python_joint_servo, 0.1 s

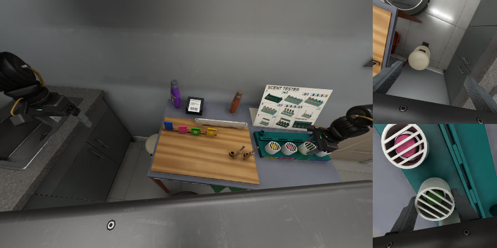R joints 87 80 -122 75 -56 8 -161, 356 -692 80, 0 0 -100, 94 -35 0, 57. L joints 135 56 -130 125 -76 19 150, 415 394 337, 0 0 -100, 4 100 0, 110. Torso joints 886. Base. Camera 123 -6 711, 57 -4 -82, -8 -100 0
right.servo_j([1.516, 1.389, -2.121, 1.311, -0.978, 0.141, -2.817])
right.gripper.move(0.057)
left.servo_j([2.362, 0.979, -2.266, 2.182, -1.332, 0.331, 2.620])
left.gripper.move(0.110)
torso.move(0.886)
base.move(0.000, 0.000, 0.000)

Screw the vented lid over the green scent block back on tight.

right.servo_j([1.495, 1.384, -2.124, 1.306, -0.952, 0.143, -2.811])
right.gripper.move(0.047)
